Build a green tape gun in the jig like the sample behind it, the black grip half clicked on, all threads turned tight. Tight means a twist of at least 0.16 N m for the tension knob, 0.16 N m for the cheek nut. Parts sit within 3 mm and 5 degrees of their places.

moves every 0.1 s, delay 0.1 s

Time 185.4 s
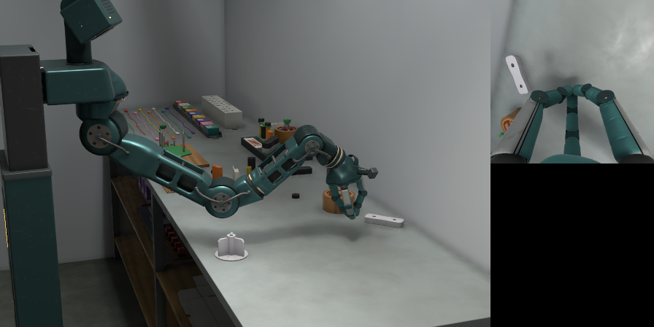C516 R575666706529595511412531465000t500492654i508505653m493504654e487651695

R536497550506491486500t500506497i494496497m508496496
R536498549506492487500
R533498547506492488500t500506497
R529499541506493489500i494497497
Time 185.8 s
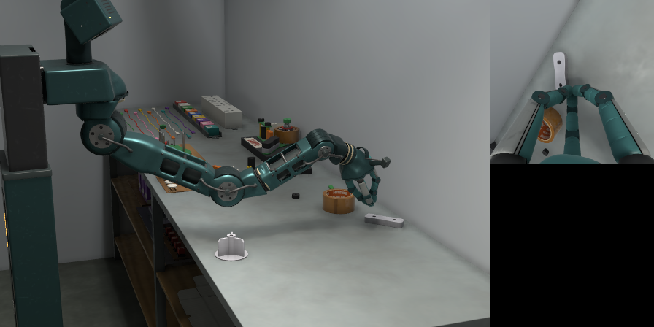C516 R590664728542588523423548458000t500493653i507504653m494504654e490644702

R522502529505495492500
R514504518504497495500
R507505508502498497500
R503505503t500505497
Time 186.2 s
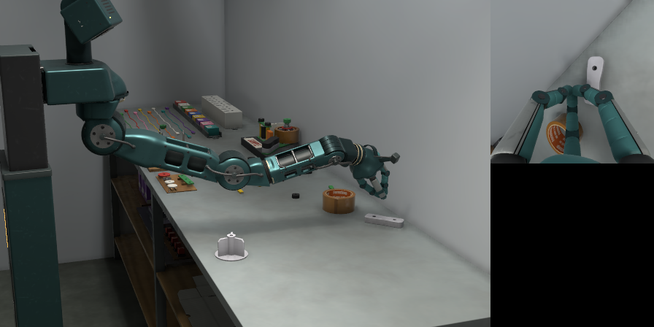C516 R598665740549581532431558456000t500493653i507504653m494504654e493637705

Rm506496496
R500501500
R500501500
hold
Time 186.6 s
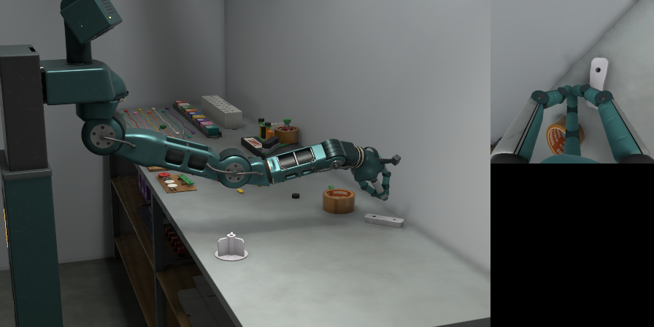C516 R598666740549581532432559456000t500493653i507504653m494504653e493637705

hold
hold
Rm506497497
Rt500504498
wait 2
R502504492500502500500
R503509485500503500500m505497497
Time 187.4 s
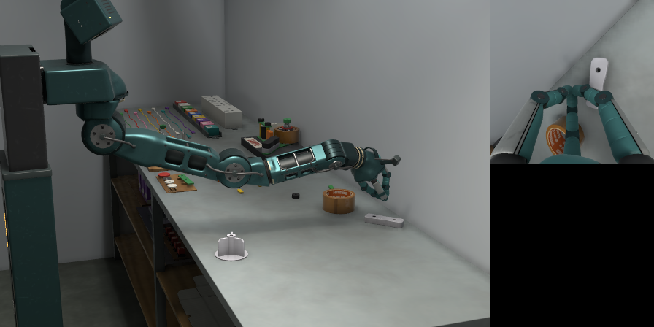C516 R599667739549581532432559456000t500492653i507504653m493504653e493637704

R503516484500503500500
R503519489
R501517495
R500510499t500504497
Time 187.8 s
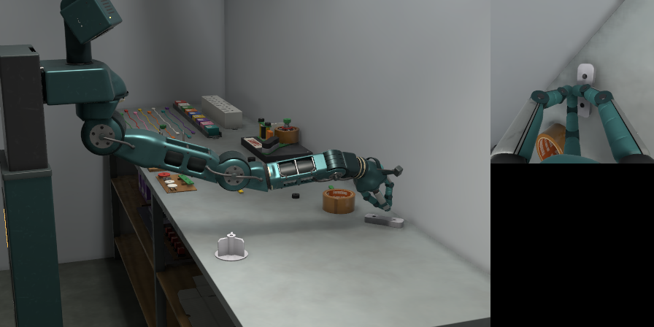C516 R600674734550581530431559458000t500492653i507504653m493504653e493638702

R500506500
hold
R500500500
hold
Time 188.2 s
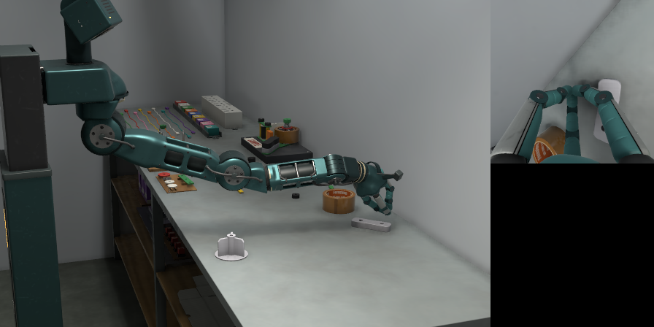C516 R600675734550581530431559458000t500492652i507504653m493504653e493638702

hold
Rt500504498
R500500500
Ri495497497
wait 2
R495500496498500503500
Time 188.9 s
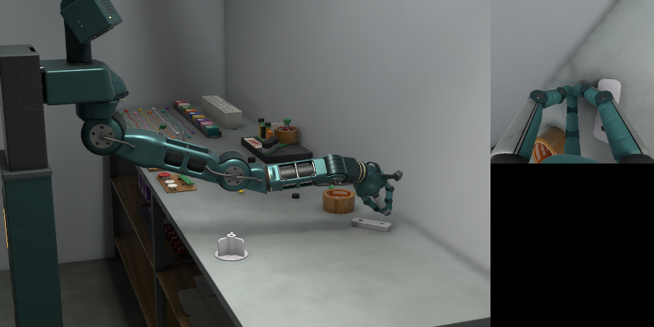C516 R600675734550581530431559458000t500492652i507504653m493504653e493638702

R489500492495500508500
R483499487493500512500
R482498485492500514500
R484499487493501512500
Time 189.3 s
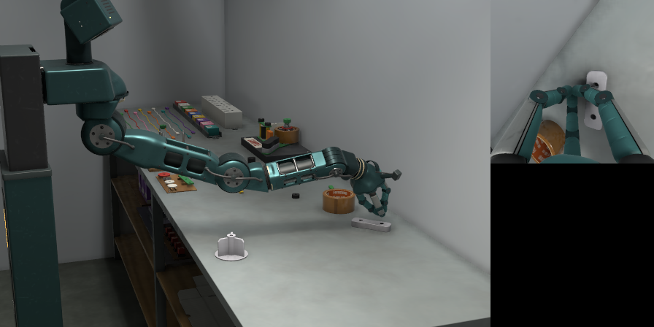C516 R593675729538590523423544453000t500492652i507504653m493504653e493638701

R489499491495501508500
R494501496497500504500
R497500498499500503500
hold
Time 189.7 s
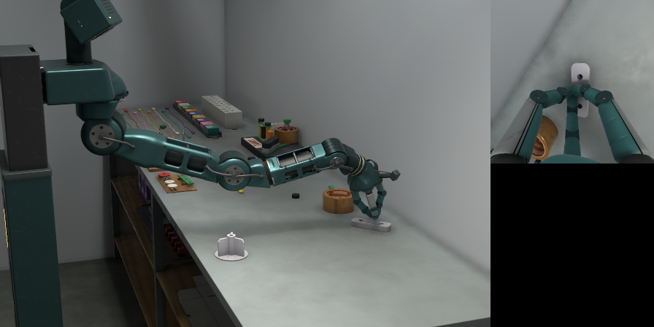C516 R590675727530594518420535452000t500492652i507504653m493504653e493637701

R499500499m504497497
R499500499499499500500
hold
R500500500500500500500
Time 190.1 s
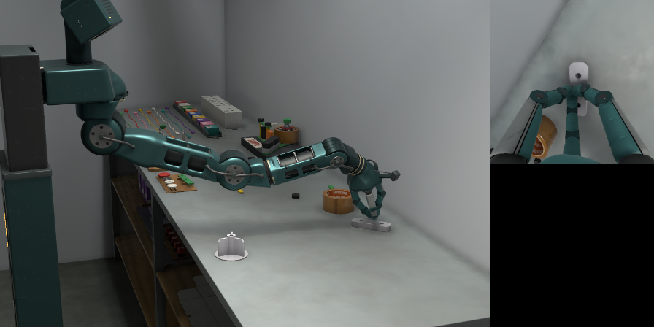C516 R590675726530594518420535452000t500492652i507504653m493504653e493637701

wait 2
R500503500
R500507500
R500507500
R501505500
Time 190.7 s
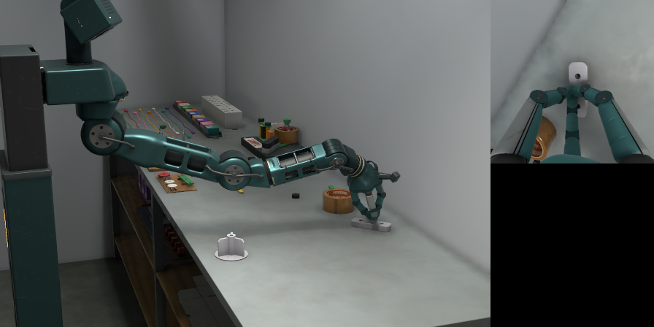C516 R590677726530594518420535452000t500492652i507504653m493504653e493637701

hold
hold
R493503498499500503500
R486503496497500505500i496498497
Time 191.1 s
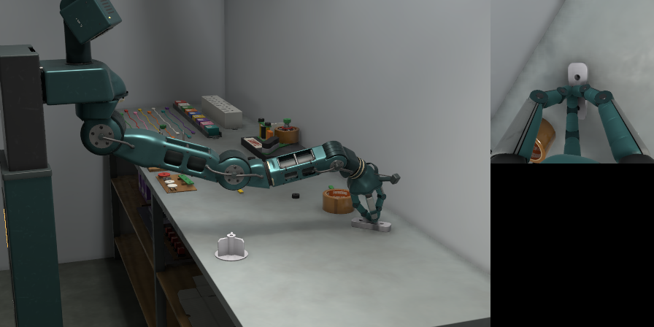C516 R590678726530594518420535452000t500492652i507504653m493504653e493638701

R482504495496500506500
R481503495496500506500
R481503495497500507500
R481503495497500507500
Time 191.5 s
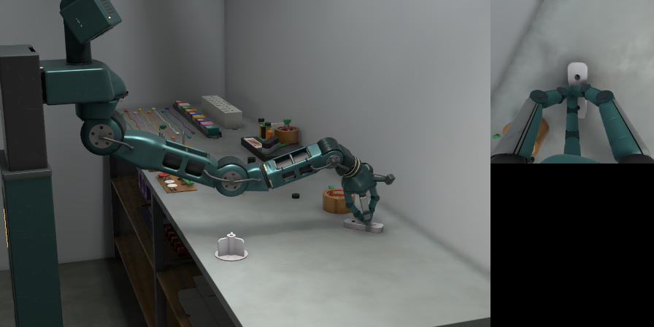C516 R582678724523597513417526450000t500492652i507504652m494504652e491643701

R481503494496500507500
R481503494496500506500t500503498m503498498
R486499496497500505500
R492496498
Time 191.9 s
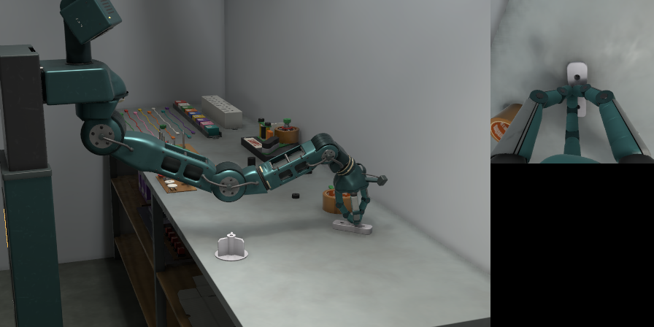C516 R575678721515599508416517449000t500492652i507504652m494504652e489646701

R498493500
R500494500
R500495500
hold
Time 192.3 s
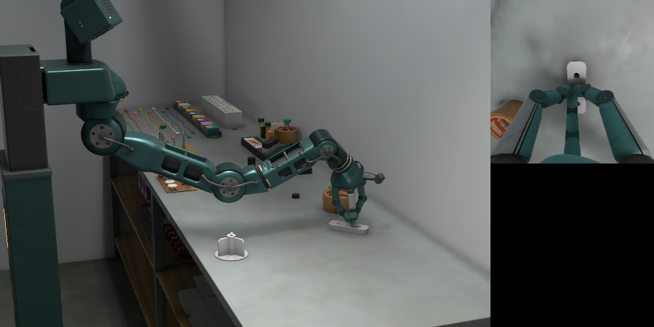C516 R574676721513599508415515449000t500492652i507504652m493504652e490645701

R500498500
hold
hold
hold
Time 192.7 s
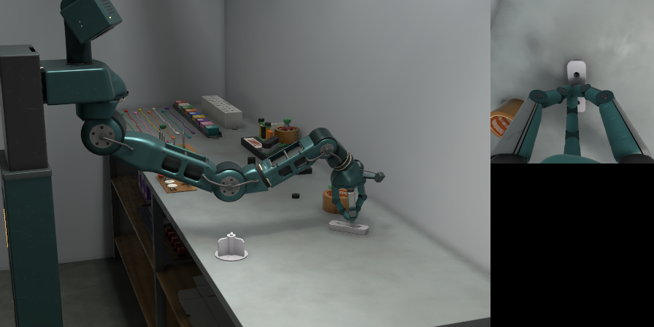C516 R574675721513599508415515449000t500492652i507504652m493504652e490645701

hold
R496499502499499502500t500501499i498499499m501499499
R492498503498498503500t500489501i508505501m491505501
R487497505497498505500t500477501i518511501m479512501
R484497506496497507500t500475500i521512500m477513500
R485498506496497507500t500484500m484509500
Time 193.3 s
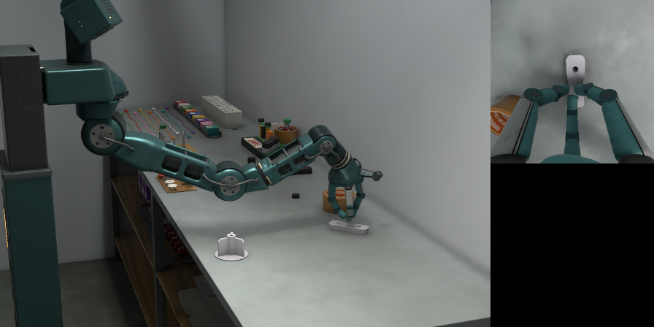C516 R570674722508600505416509447028t500476653i518510653m481511653e490644703

R488500505497498505500t500494500
R492502503498499503500t500499500m498501500
R495503502499499502500t500501500
R497503501m501500500
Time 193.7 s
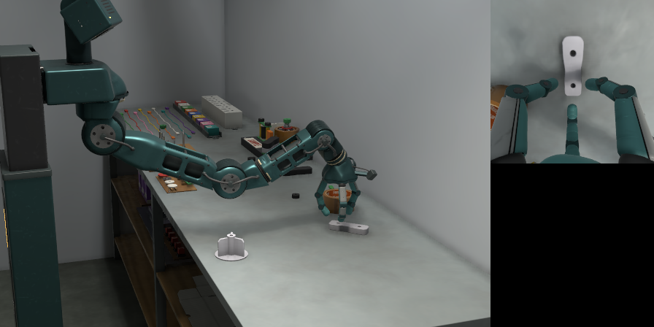C516 R565675724501600501417501444052t500465653i529517652m470517653e490644705

R499503501
R500502500500500501500
Rt500501500i499500501m501499500
R500501500
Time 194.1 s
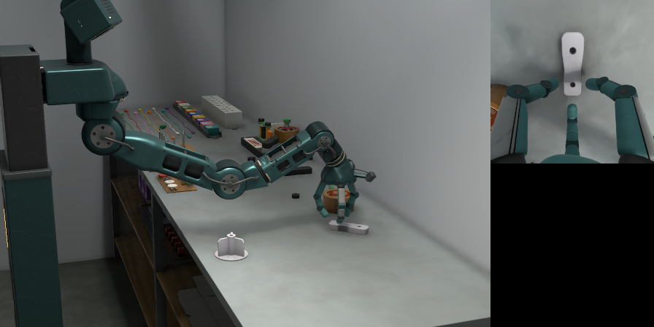C516 R564676724500600500417500444051t500466653i529517652m471517653e490644705

Ri499500500
hold
hold
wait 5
R500506500
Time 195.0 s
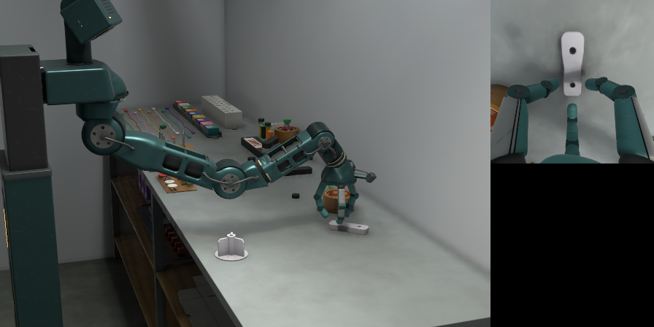C516 R564676724500600501417500444049t500467653i528516652m471517653e490644705

R499511500
R499514500499500500500
R500512500
R500509500
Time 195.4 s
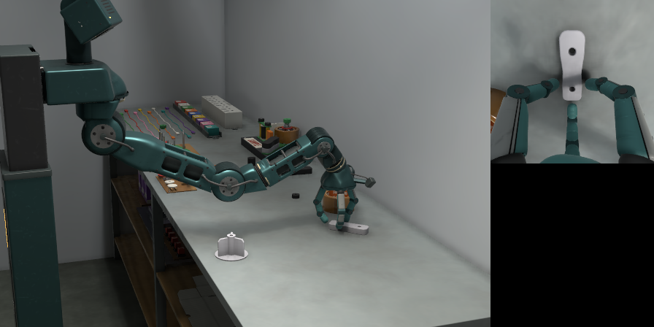C516 R564681724500600500417499444049t500467653i528516652m471517653e489647705

R500506500
hold
hold
hold
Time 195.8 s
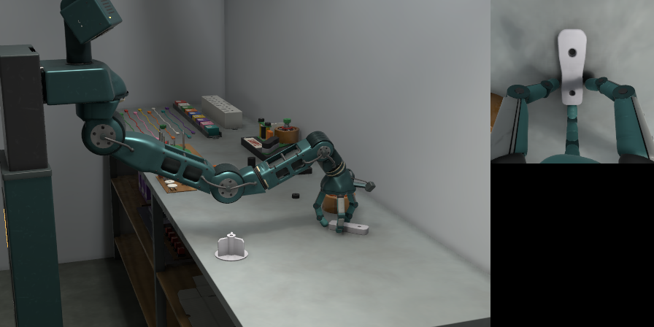C516 R564682724500600500417500444049t500467653i528516652m471516653e488647705

Rt500506500i496498500m505497500
hold
Rt500506500i496498500m505497500
Rt500506500i496498500m505497500
Rt500506500i496498500m505497500
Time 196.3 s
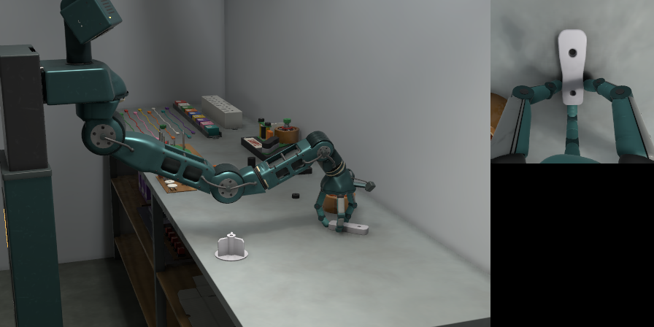C516 R564682724500600500417500444037t500474653i524514653m477513653e488647705

Rt500500499i500500499m505497500
Rt500505498i495497498m505497498
Rt500511495i487492494m512493493
Rt500517493i479488490m518490489
Rt500515494i481489492m516491492
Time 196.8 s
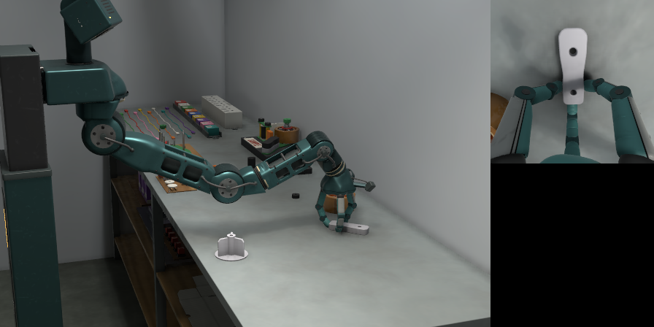C516 R564682724500600500417500444032t500477652i523513652m481511652e488647705

Ri482489492
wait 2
R500499500
R500495500t500515494i481488491m516491492e500496500
R500490500e500491500
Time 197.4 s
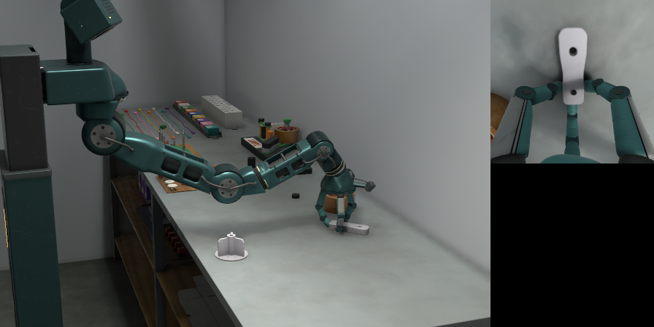C516 R564682724500600500417500444031t500477652i523513652m481511652e488647705

R500485500t500515493i481488490m516491491e499485500
R500481500i481488490e499481500
R500477500i481488490e500479500
R500474500i481487490m516491492e501478500
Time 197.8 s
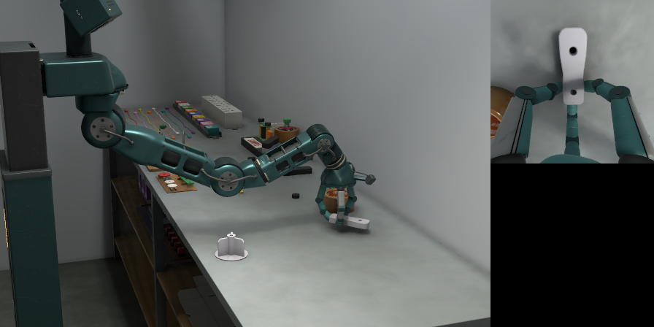C516 R564675724500600500417500444031t500477652i523513652m481511651e489639705

R500476500i481487490e501479500
R500480500i481487490e500481500
R500483500i481487490e499482500
R500481500i481487490e499481500
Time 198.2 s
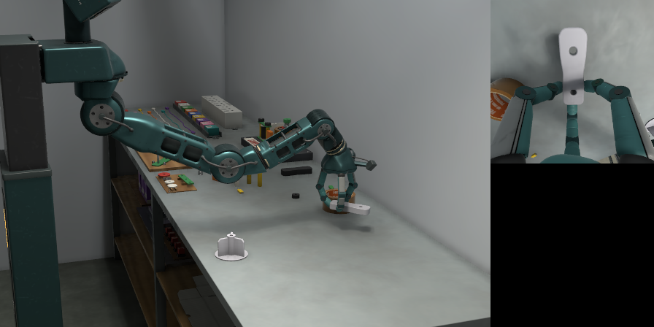C516 R564666724500600500417500444031t500477652i523513652m481511651e489631705

R500480500i481487490m516492492e499481500
R500481500i481487490e499482500
R500481500i481487490m516492492e499482500
R500482500i481486490m516492492e499482500
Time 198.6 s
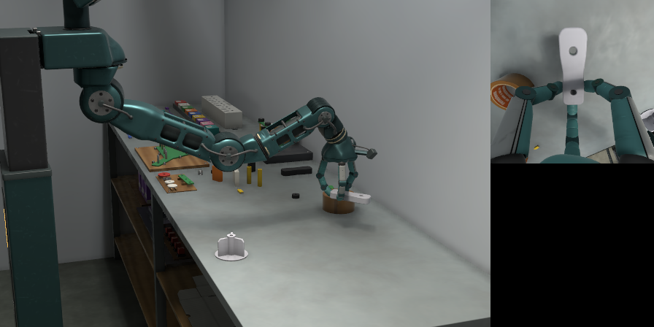C516 R564658724500600500417500444031t500477652i523513652m481511651e489623705

R500482500i481486490m516492492e499482500
R500482500i481486490m516492492e499482500
R500481500i481486490m516492492e499482500
R500480500i481486490m516492492e499482500
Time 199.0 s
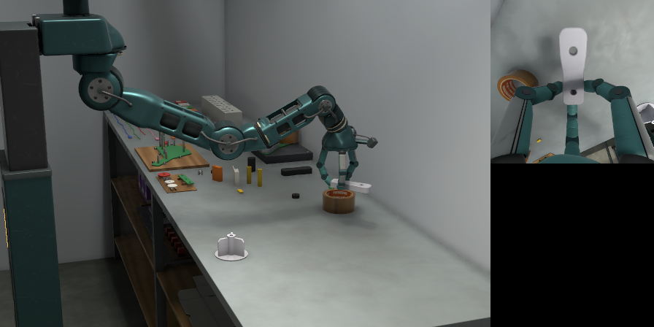C516 R564650724500600500417500444031t500477652i523513652m481511651e489615705

R500482500i481486490m516492492e499483500
R500483500i481486490m516492492e499483500
R500483500i481486490m516492492e499482500
R500480500t501515493i481486490m516492492e499481500
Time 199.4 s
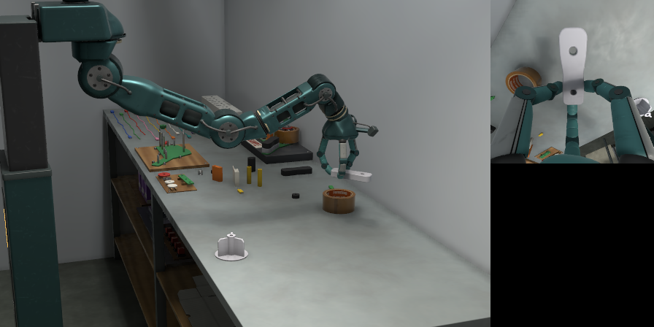C516 R564643724500600500417500444031t500477652i523513652m481511651e489607705

R500481500t501515493i482485490m516492492e499482500
R500482500t501515493i482485490m516492492e499483500
R500483500i482485490m516492493e499483500
R500482500i482485490m516492493e499483500
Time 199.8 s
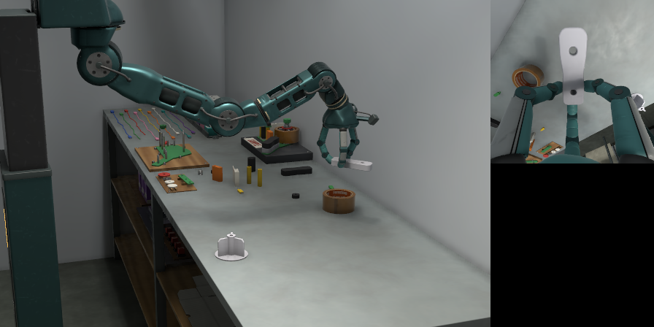C516 R564635724500600500417500444031t500477652i523513652m481511651e489600705

R500483500t501515493i481485489m516492492e499483500
R500482500t501515493i481485489m516492492e499482500
R500481500t501516493i481485489m516492492e499482500
R500482500t501516493i481485489m516492492e499483500
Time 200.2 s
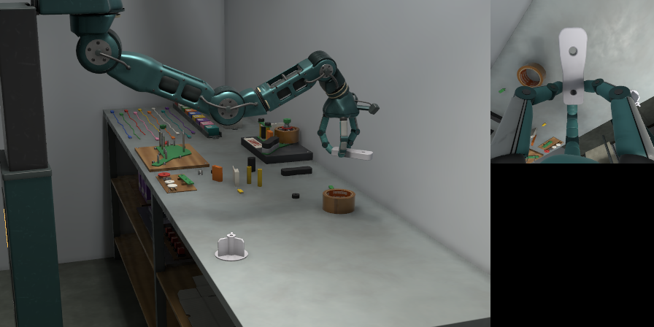C516 R564627724500600500417500444031t500477652i523513652m481511652e489592705

R500486500t501516493i481484489m517492492e498485500
R500491500t501517493i480484489m517492492e498488500
Rt501517493i480484489m517492492e498494500
Rt501517493i480484489m517492492
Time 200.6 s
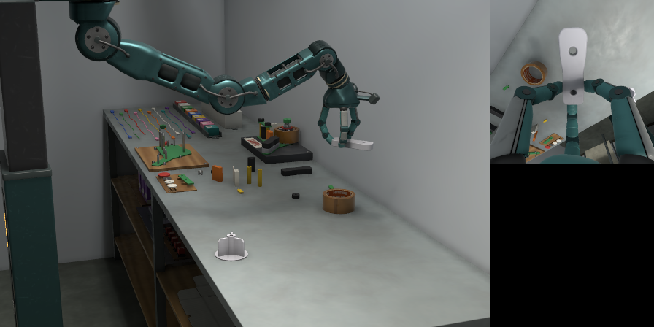C516 R564622724500600500417500444031t500477652i523513652m481511652e489587705

Rt501517493i480484489m517492492
Rt501517493i480484489m517492492
R500499500i480484489m516492492
R500499498t501517492i480484488m516492492
R501500490496497499500t501517492i480483488m516492492
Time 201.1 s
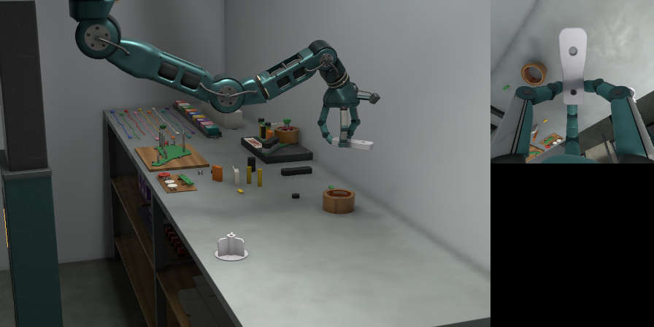C516 R564623724500600500417500444031t500477652i523513652m481511652e489587705

R504502479492494498500t501517492i480483488m516492492
R507504464486490497500t501517492i480483488m516492492
R509505450481487496500t501517492i480483488m516492492
R510504441477484497500t501517492i481483488m516493492
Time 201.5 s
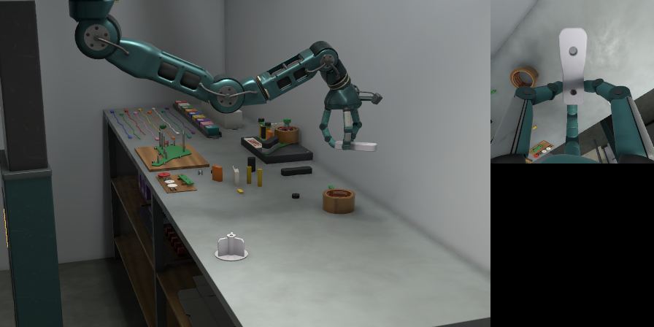C516 R567624713504599485424493436031t500477652i523513652m481511652e489587702

R510503438475481498500t501517492i481483488m516493492
R510500437475479499500t501517492i481483488m516493492
R509499437474478501500t501517492i481483489m516493492
R509497437474476503500t501517492i481483489m516493492
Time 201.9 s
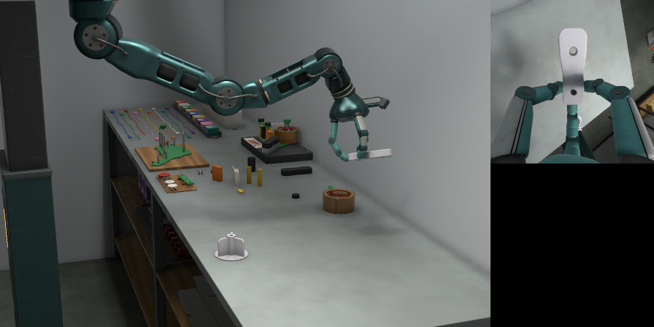C516 R571624686515588455443470423031t500477652i523513652m481511652e489587695

R508495438474475505500t501517492i481483489m516493493
R507495442475474507500t501517493i481483489m515493493
R506496446475473508500t501517493i481483489m515493493
R505497450477473510500t501516493i481483489m515493493
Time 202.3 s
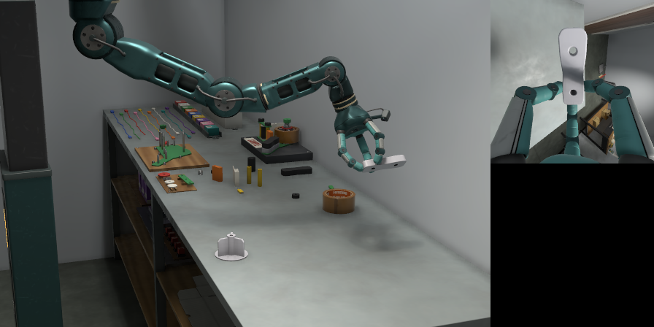C516 R575622660530569434475439425031t500477652i523513652m481511652e489587688

R503498453478473512500t501517492i481483489m515493493
R501499457480473514500t501517492i480483488m515493493
R499503461482472516500t501517492i480483488m515493493
R497505464484472517500t501517492i481483489m515493493
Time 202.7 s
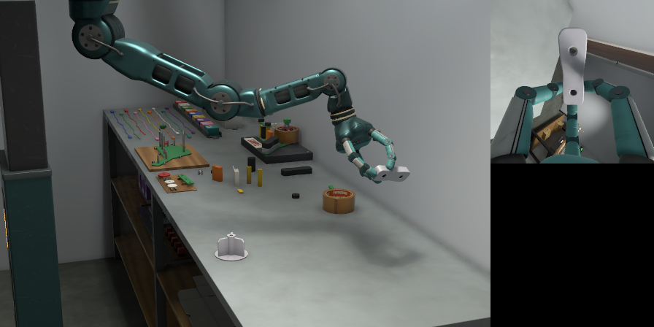C516 R577622640547554430514418445031t500477652i523513652m481511652e488587680

R494508467485472518500t501517492i481483489m515493493
R491511470487472520500t501517492i481483489m515493493
R488514473489472521500t501517492i481483489m515493493
R484516475491472522500t501517492i481483488m515494493
